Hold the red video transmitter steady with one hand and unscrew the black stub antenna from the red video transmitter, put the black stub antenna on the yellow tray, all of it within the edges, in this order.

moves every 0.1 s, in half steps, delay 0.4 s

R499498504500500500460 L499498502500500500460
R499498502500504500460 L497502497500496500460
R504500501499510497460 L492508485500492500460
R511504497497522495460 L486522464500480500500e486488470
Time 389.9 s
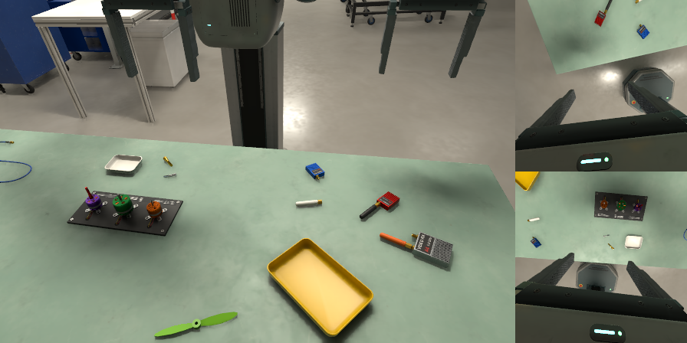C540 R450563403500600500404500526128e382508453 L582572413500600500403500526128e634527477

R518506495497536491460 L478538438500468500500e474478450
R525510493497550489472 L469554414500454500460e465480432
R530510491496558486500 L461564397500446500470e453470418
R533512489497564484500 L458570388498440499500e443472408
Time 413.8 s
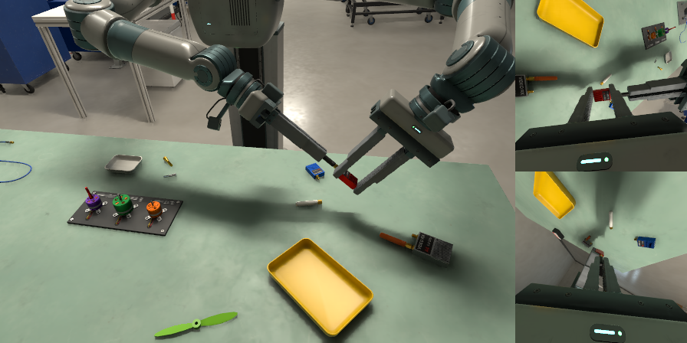C540 R528594372576554463503553585008e405545442 L538603363444582509425445536039e606535436

R496496505386418556500
R496496505386418556500
R496496505386418554500
R496496505394424550500
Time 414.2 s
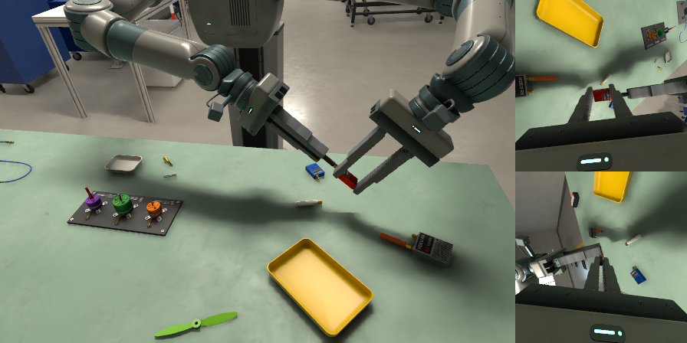C540 R528594372576554463453584527008e405545443 L538603363444582509425445537039e606535436

R496496505406432544500
R496496505435454532500
R496496505463474518500
hold
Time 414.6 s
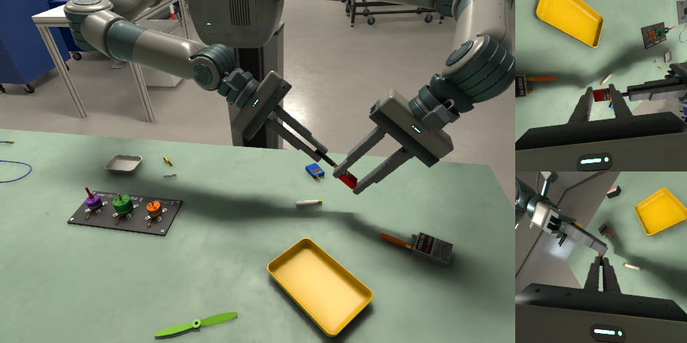C540 R528594372576554463435560454008e405545443 L538603363444582509425445537039e606535436

hold
hold
hold
R499498504501502498510
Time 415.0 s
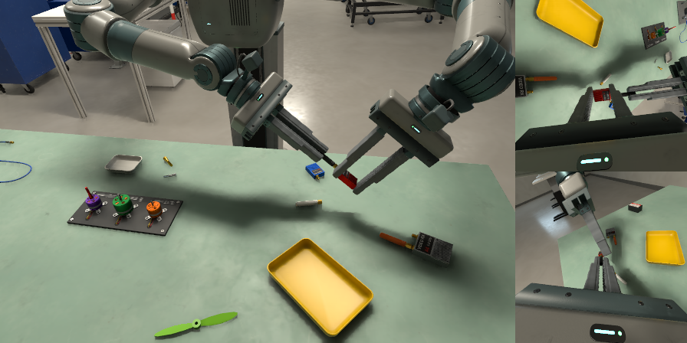C540 R528594372575554463440534427008e405545443 L538603363444582509425445537039e606535436

R499498502505504497509
R501500503527520488500
R499500502554538475500e506504500
R501498504582558461500
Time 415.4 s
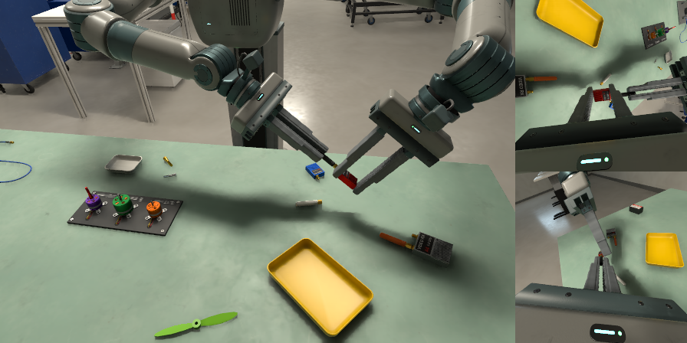C540 R528594372575554463440533427017e405545443 L538603362444583509425445537039e606535436

R499498504599572452500
R499496504609578449500
R499498504612582445500
R499498504614582446500
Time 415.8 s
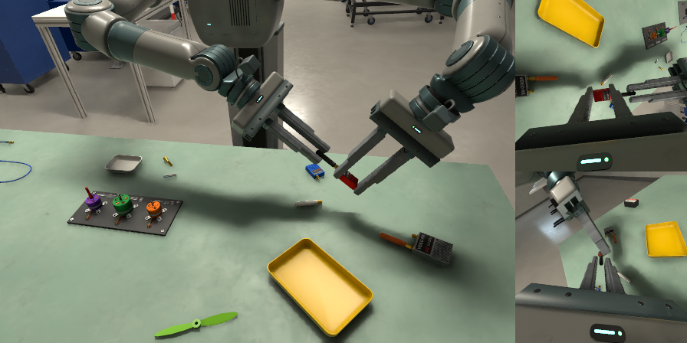C540 R528594372575555463435555448017e406545442 L538603362444583508424446537039e606536436

R499498504614584444500e504500499
R499498504614582444500
R499496504614582444500
R499496504614582446500
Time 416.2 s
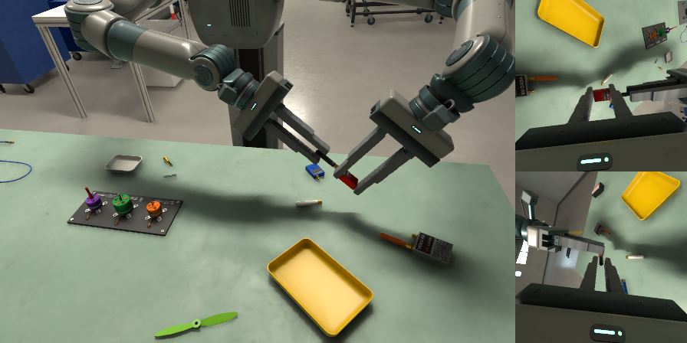C540 R528594372575554463449584519017e406545442 L538603362444583509425445537039e606536436

R499496504614584446500
R499498504614584446500e507498498
R499498504614584444500 Le495500496
R499496504614582444500
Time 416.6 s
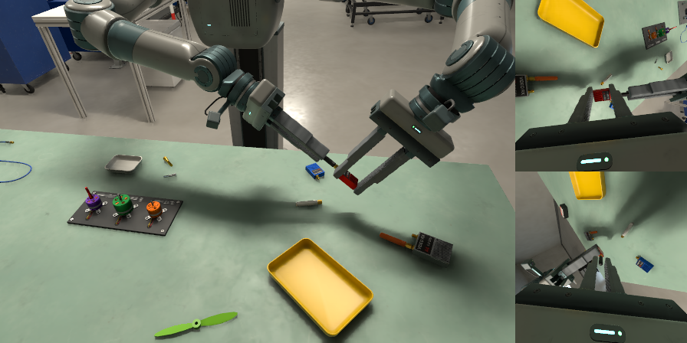C540 R528594372576554463496560580017e406545442 L538603362444583509425445537039e606536436

R499496504614582444500
R498500506616582445500
R499498504616584445500
R499498504614584446500e507494498
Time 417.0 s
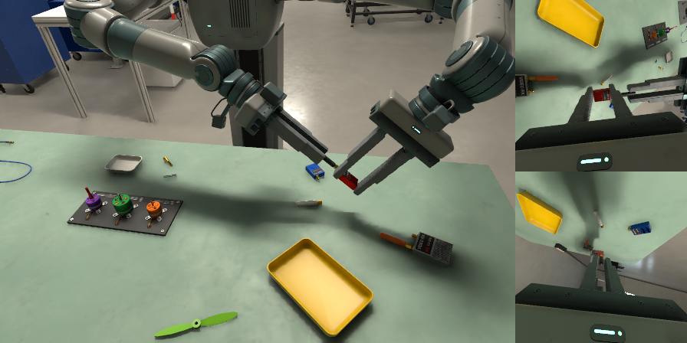C540 R528594372575554463546496589017e406543442 L538603362444583509425445537039e606536436

R499496504614584446500e507488498 Le495500496
R499498504614582446500
R499494504614582444500e509486499 Le492494493
R499498504614582444500
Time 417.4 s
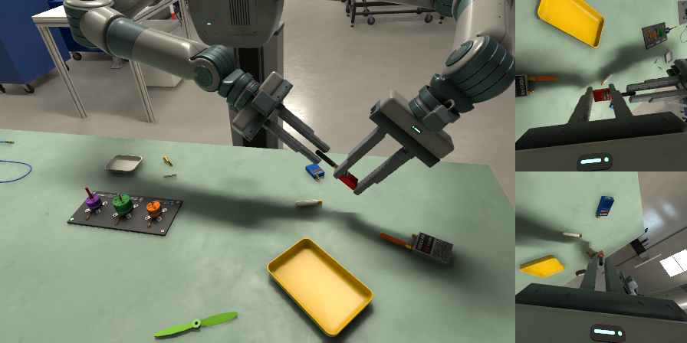C540 R528594372576554463565435538017e406542442 L538603362444583509425446537039e606536436

R499498504614582446500
R499498504606578450500
R499496504594568456500
R499496504564546470500
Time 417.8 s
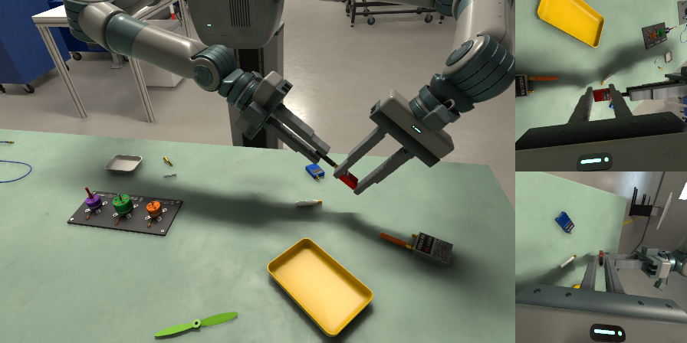C540 R528594372576554463542417463017e406539442 L538603362444583509425445537039e606535436

R497496503535526484500
hold
R499498504505504497483
hold
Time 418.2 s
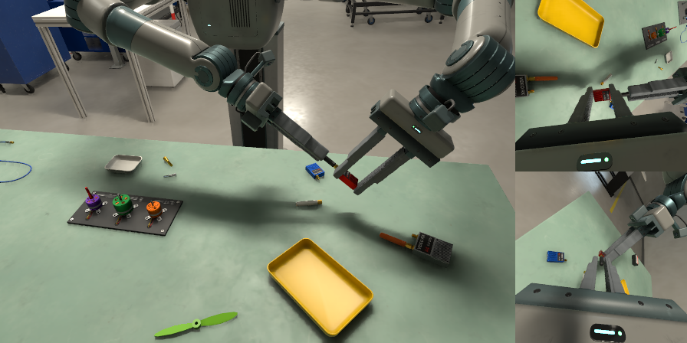C540 R528594372575554463499444417017e408535442 L538603362444583508425445537039e605535436

hold
hold
R499498504495496503500
R499498504473480512500
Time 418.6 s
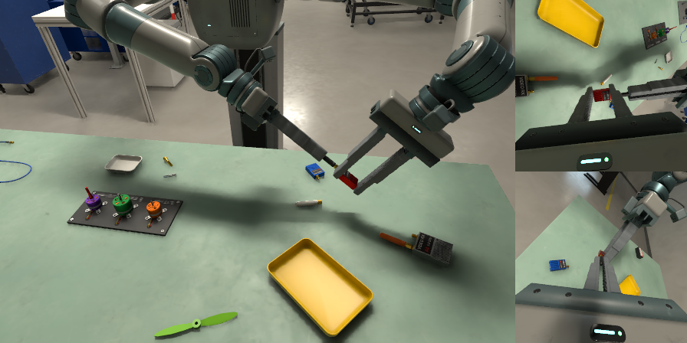C540 R528594372575554463494450414008e408534442 L538603362444583509425446537039e605535436

R499496504446462525500
R499496504419442537500
R498496506401430546500
R498496506391422551500
R498498506386418554500
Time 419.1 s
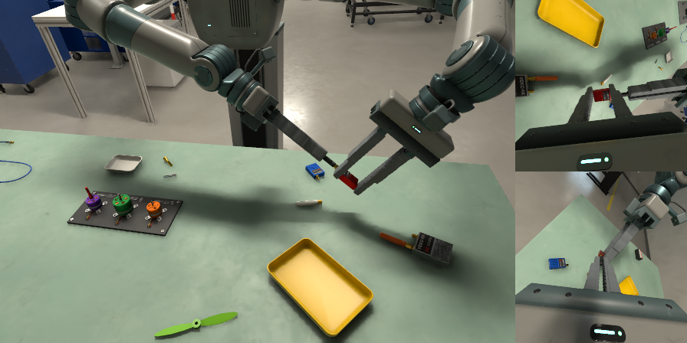C540 R528594372575554463504440420008e408535442 L538603362444583508425446537039e605535436

R499498504386418554500
R499498504386416554500
R499496504386418556500
R498496506384416555500
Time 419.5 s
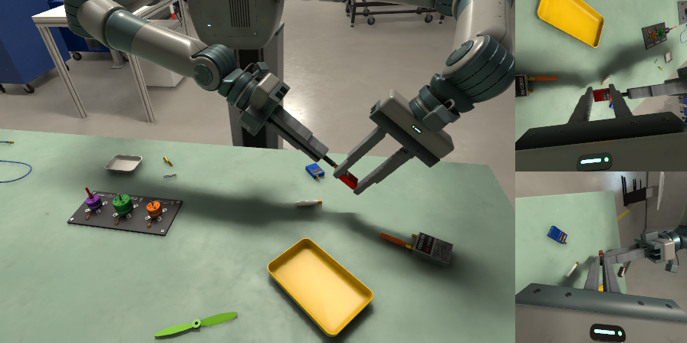C540 R528594372575554463547416473008e406539442 L538603363444583509425445537039e605535436

R496496505384418555500
R496496505386416556500
R496496505386418556500
R497498503386418556500
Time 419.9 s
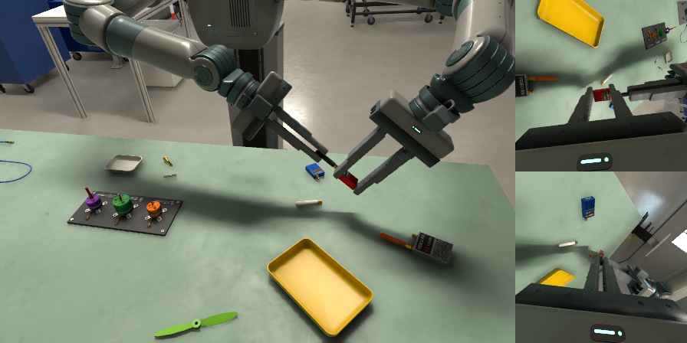C540 R528594372575554463566441548008e406542442 L538603362444583509425445537039e605535436

R497498503386418554500
R497496503386416556500
R496496505384416555500
R496496505384416555500
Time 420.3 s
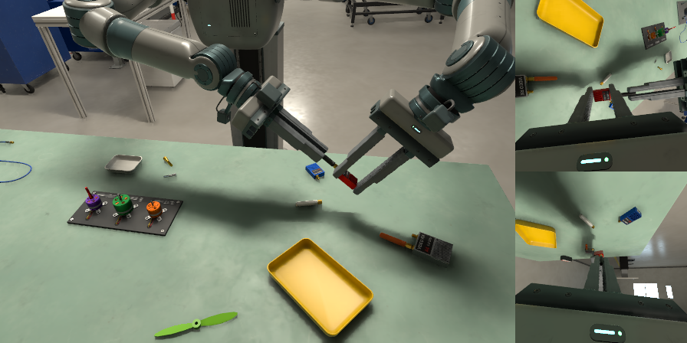C540 R528594372575554463541506591008e405543442 L538603363444582509425445537039e605535436

R496496505384418555500e502502501
R496496505386418556500
R496496505384418555500
R496496505384418555500
